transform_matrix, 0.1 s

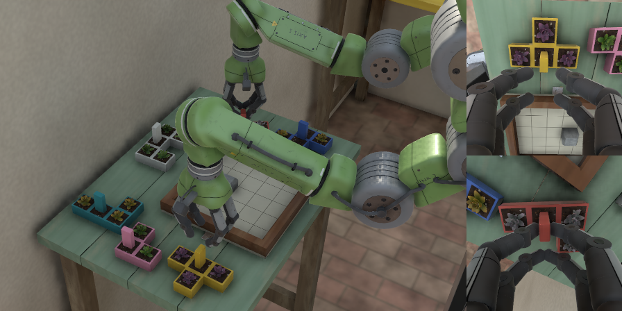R 509 -191 71, 0 -1 -100, 93 36 0, 6, tips 18 -10 146, 18 12 146, -18 5 145, -18 -5 145. L 450 233 103, 0 0 -100, 98 -21 0, 25, tips 18 21 147, 18 -21 147, -18 -21 147, -18 21 147. Base. Camera 162 1021 1005, 22 -73 -65, -95 -31 3
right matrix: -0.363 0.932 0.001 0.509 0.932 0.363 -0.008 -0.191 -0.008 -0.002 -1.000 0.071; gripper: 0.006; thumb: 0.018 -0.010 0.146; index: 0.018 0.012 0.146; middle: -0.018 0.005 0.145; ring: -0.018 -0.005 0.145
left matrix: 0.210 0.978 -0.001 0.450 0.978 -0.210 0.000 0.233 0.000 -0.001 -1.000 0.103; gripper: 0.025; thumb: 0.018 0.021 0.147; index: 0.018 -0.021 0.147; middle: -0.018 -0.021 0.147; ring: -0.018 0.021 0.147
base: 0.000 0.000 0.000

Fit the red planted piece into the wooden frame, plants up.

right matrix: -0.460 0.888 0.000 0.504 0.888 0.460 -0.008 -0.184 -0.007 -0.004 -1.000 0.104; gripper: 0.000; thumb: 0.018 0.007 0.138; index: 0.018 -0.013 0.133; middle: -0.018 -0.016 0.133; ring: -0.018 0.016 0.133
left gripper: 0.026
